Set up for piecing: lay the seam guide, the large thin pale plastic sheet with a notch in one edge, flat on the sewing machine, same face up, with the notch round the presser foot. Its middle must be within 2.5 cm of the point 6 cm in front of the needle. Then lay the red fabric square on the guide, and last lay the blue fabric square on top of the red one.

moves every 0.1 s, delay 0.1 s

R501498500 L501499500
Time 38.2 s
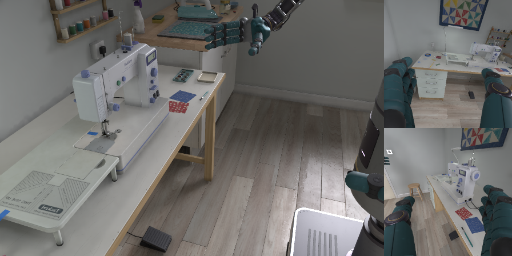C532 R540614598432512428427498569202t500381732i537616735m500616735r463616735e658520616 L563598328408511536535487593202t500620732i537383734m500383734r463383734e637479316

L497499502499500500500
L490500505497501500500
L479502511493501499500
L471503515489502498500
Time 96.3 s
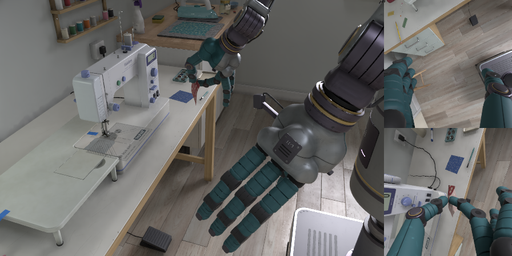C532 R504632547455576547587548505000t500486733i537645721m500513736r463644721e603499572 L533620370464592512569517571202t500620732i537383735m500384735r463383734e622443368

R487488462505484493500
R487490464505483493500
R488492464505483493500
R487492466505483493500e489502485
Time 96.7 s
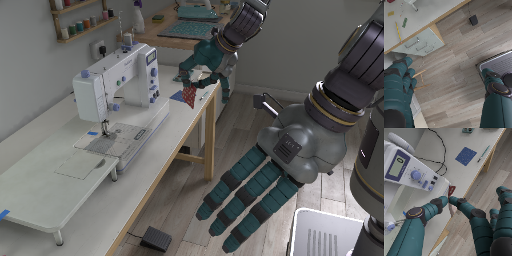C532 R499629534454577543588538527000t500486733i537645721m500513736r463644721e600497566 L533619370464592512569518571202t500620732i537383735m500384735r463383734e622443368

R487493467505483493500
R486494467505483493500
R485494467505483493500
R485495466505483493500t500505498
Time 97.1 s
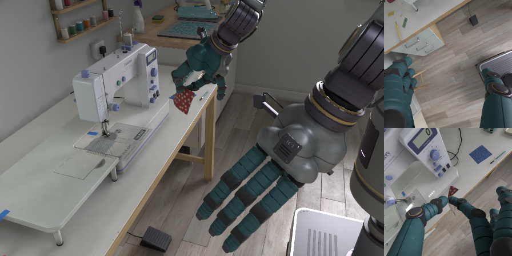C532 R493627520453579538583525550000t500486733i537645721m500513736r463644721e595496558 L533619370464592512569518571202t500620732i537383735m500384735r463383734e623443368

R484495467505483493500
R483495467505483493500e487508483
R482496466505483493500e486511483
R481497465504483493500
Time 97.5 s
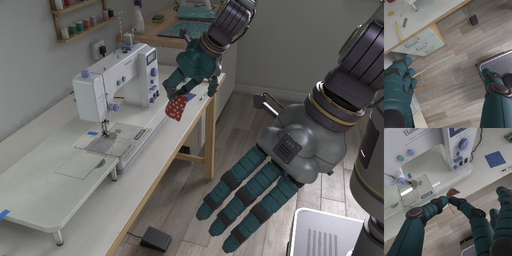C532 R486626505454582534570510571000t500486733i537645721m500513736r463644721e590498550 L533619370464592512569518571202t500620732i537383735m500384735r463383734e623443368

R480497465505484494500
R477497464505483494500
R475498462505483494500
R471498461505483494500
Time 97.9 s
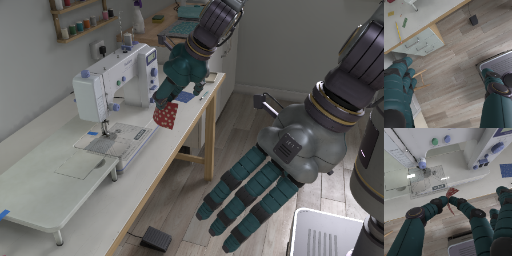C532 R477626490456585530552497585000t500486733i537645721m500513736r463644721e584502540 L533620370464592512569518571202t500620732i537383735m500384735r463383734e623443368

R468499459504484495500
R463500460503488497500e480530462
R460502463502493499500e481535459
R458504468
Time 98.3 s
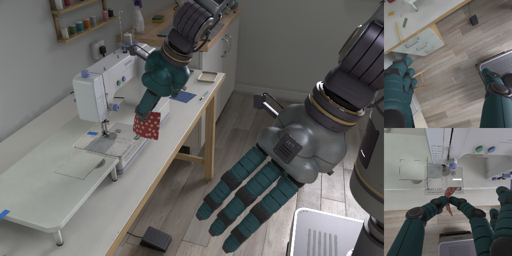C532 R463627474459587527534487593000t500486733i537645721m500513736r463644721e576511525 L533619370464592512569518571202t500620732i537383735m500384735r463383734e623443368

R457505476500499503500
R461504487
R467503497
R475502504
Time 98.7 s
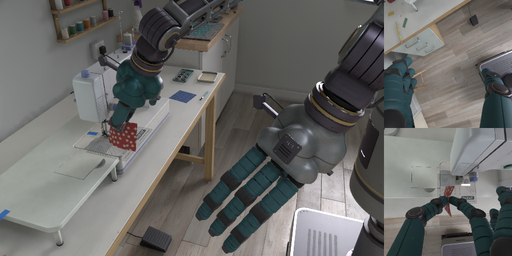C532 R446630465461588527532486594000t500486733i537645721m500513736r463644721e570526506 L533620370464592512569518571202t500620732i537383735m500384735r463383734e623443368

R484502506
R492505506
R499510506
R502516507
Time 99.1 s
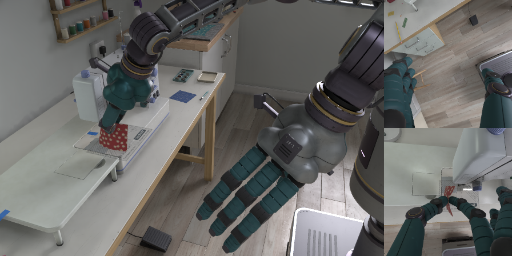C532 R440634466459587526532487594000t500486733i537645721m500513736r463644721e569533501 L533620370464592512569518571202t500620732i537383735m500384735r463383734e623443368

R504520509
R505522512
R506522515
R507520519
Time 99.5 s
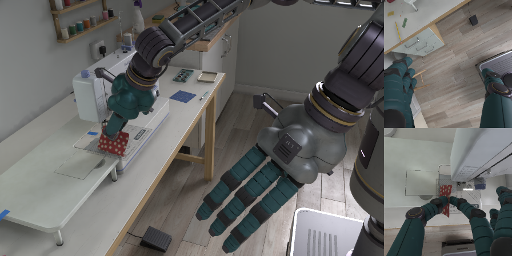C532 R441643471457586527532487594000t500486733i537645721m500513736r463644721e568536506 L533620370464592512569517571202t500620732i537383735m500384735r463383734e623443368

R508517519
R509513521
R508509522
R508505519
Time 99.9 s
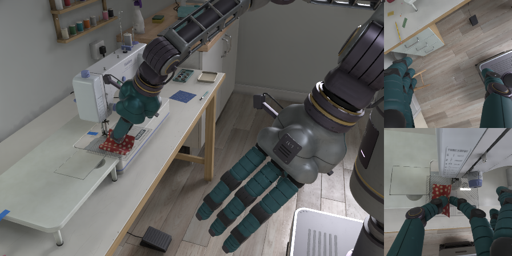C532 R443649478457586526532487594000t500486733i537645721m500513736r463644721e569536512 L533620370464592512569517571202t500620732i537383735m500384735r463383734e623443368

R506502514
R504500507
hold
hold
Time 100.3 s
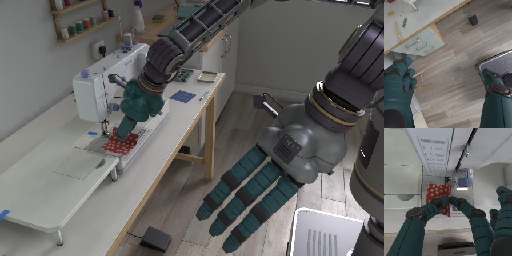C532 R445651482457586526532488594000t500486733i537645721m500513736r463644721e569535518 L533620370464592512569517571202t500620732i537383735m500384735r463383734e623443368

hold
hold
hold
hold
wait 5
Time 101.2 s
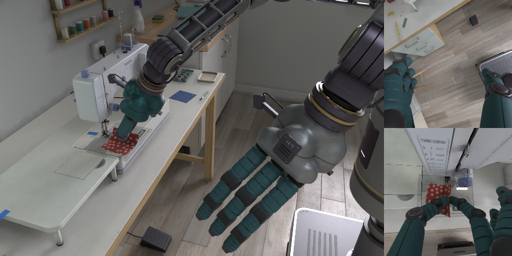C532 R445651482457587526532488594000t500486733i537645721m500513736r463644721e569535518 L533620370464592512569517571202t500620732i537383735m500384735r463383734e623443368

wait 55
R502497502t500504498i500501500m500493497r500501499
R502497503t500484502i500506496m500513501r500506496
R502497504t500455503i500513491m500540502r500514490
R502497503t500436500i500516488m500562500r500518487
R503497504i500513490
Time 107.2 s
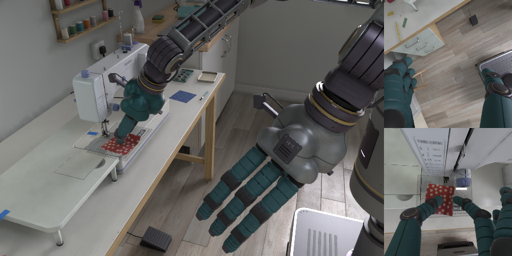C532 R445651483457587526532488594050t500459736i537655714m500538738r463655714e569534518 L533620370464592512569517571202t500620732i537383735m500384735r463383734e623443368

R503497504t500467496m500534496
R503497506t500481496r500502498
R503496508t500490498
R505496510t500496499
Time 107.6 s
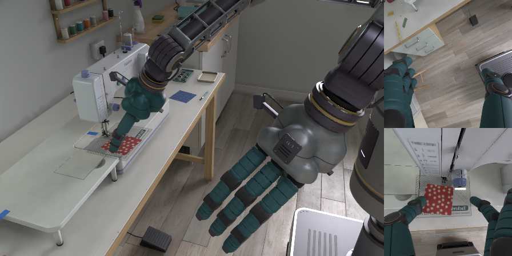C532 R446650485457586526532488594138t500416732i537664707m500582735r463664707e570533520 L533620370464592512569517571202t500620732i537383735m500384735r463383734e623443368

R506494510t500499500
R507491510
R510487510
R520483508
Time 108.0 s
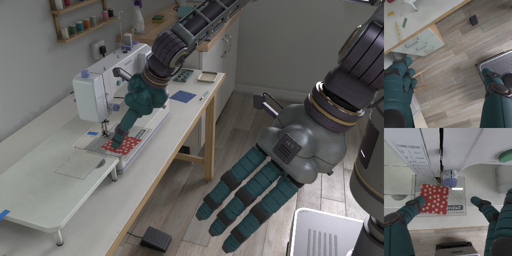C532 R448648489457586526532488594141t500414732i537664707m500583735r463664706e571531524 L533620370464592512569517571202t500620732i537383735m500384735r463383734e623443368

R530478508
R541475510
R547476513
R551480518499502498500
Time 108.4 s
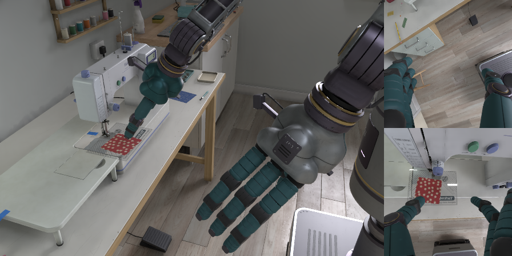C532 R463639493455585526532488594141t500414732i537664707m500583735r463664706e578514537 L533620370464593512569517571202t500620732i537383735m500384735r463383734e622443368

R551484522498504499500e521473531
R550488528497509501500e522477532
R548491531495514503500
R543494533494517504500
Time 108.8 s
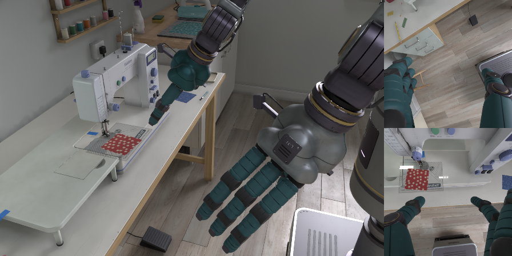C532 R483633503453584527542495590141t500414732i537664707m500583735r463664706e588502551 L533620370464593512569517571202t500620732i537383735m500384735r463383734e622443368

R538496533494517504500
R533498534495518505500
R530499535495518505500e514496520
R526501535495518505500
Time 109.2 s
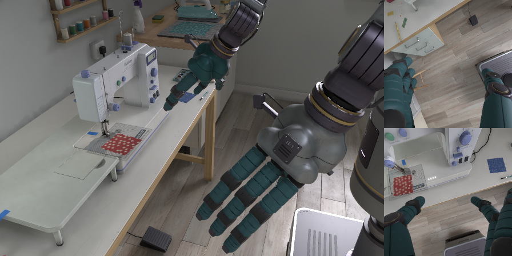C532 R496632515452582530560506580141t500414732i537664707m500583735r463664706e595496558 L533620370464593512569517571202t500620732i537383735m500384735r463383734e622443368

R524502536495517506500
R521502534495517507500
R520502534495517507500
R518503535495517506500e511505518
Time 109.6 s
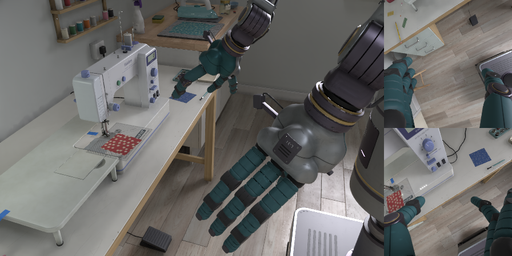C532 R505633529451580534576520562141t500414732i537664707m500583735r463664706e602495567 L533620370464593512569517571202t500620732i537383735m500384735r463383734e622443368

R517504536495517506500e510508519
R515506536495517506500
R513505535495517507500
R512506536495517507500
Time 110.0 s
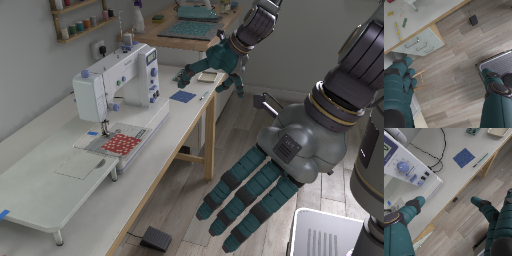C532 R511636543453579539586532539141t500414732i537664707m500583735r463664706e607496575 L533619370464593512569517571202t500620732i537383735m500384735r463383734e622443368

R512506537495517508500
R510508539495517507500e510513518
R508509539495516507500e510515519
R506510541495516507500e510515518
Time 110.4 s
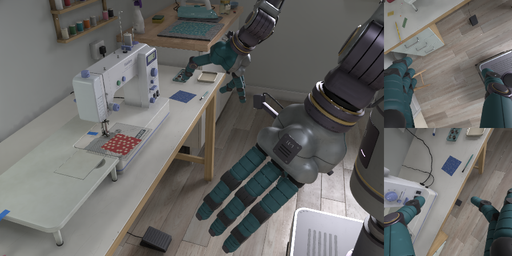C532 R515639559455577544589544514141t500414732i537664707m500583735r463664706e612499582 L533619370464592512569517571202t500620732i537383735m500384735r463383734e622443368

R505511543495517508500e509516517
R503513546495517508500e509520518
R499515547496516508500e508522518
R496520548496515507500e506526517
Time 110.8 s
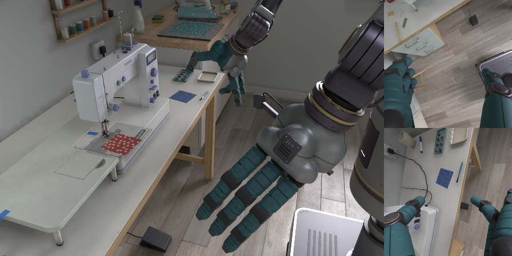C532 R516645579458576549583555486141t500414732i537664707m500583735r463664706e618508592 L533619370464592512569517571202t500620732i537383735m500384735r463383734e622443368

R492524546496513506500
R489525540498508504500
R488523529
R489519517
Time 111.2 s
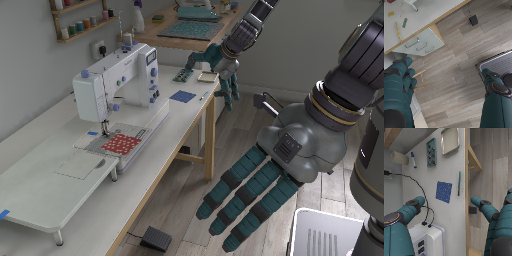C532 R512655594461576552577558473141t500414732i537664707m500583735r463664706e619516596 L533619370464592512569518571202t500620732i537383735m500384735r463383734e623443368

R492513508
R496506502
hold
R500498499
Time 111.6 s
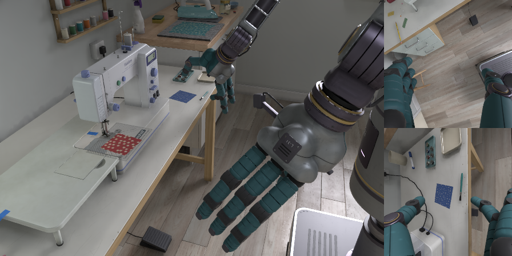C532 R509660598461576552577558474141t500414732i537664707m500583735r463664706e617522596 L533619370464592512569518571202t500620732i537383735m500384735r463383734e623443368

hold
hold
hold
R501498499
R500498498
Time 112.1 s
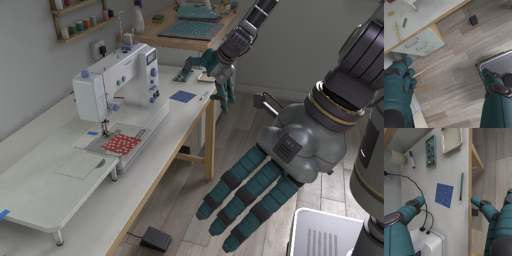C532 R509660598460576552577558474141t500414732i537664707m500583735r463664706e617522596 L533619370464592512569517571202t500620732i537383735m500384735r463383734e622443368

hold
hold
hold
R500504499500501500500t500495500m500505500
R498511497500503500500t500494500m500506500
